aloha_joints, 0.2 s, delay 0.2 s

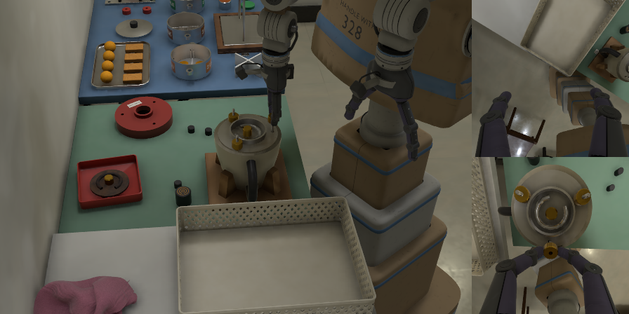R joints 115 9 -109 124 -65 12 -33, 283 -111 201, 0 0 -100, -56 -83 0, 19, tips 0 -17 146, 0 18 146. L joints 149 27 -119 114 -70 46 -98, 332 223 381, 0 0 -100, 0 -100 0, 126, tips 0 75 146, 0 -74 147. Torso joints 480. Base. Camera 1102 774 1103, -47 -59 -65, -78 63 0
[2.597, 0.468, -2.078, 1.984, -1.224, 0.796, -1.715, 1.00, 0.000, 0.075, 0.146, 0.000, -0.074, 0.147, 2.014, 0.160, -1.900, 2.157, -1.129, 0.204, -0.577, 0.15, 0.000, -0.017, 0.146, 0.000, 0.018, 0.146, 0.480, 0.000, 0.000, 0.000]

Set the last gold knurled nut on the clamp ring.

[2.597, 0.468, -2.078, 1.984, -1.224, 0.796, -1.715, 1.00, 0.000, 0.075, 0.146, 0.000, -0.074, 0.147, 1.986, 0.153, -1.918, 2.150, -1.124, 0.171, -0.583, 0.03, 0.000, -0.005, 0.141, 0.000, -0.001, 0.139, 0.480, 0.000, 0.000, 0.000]
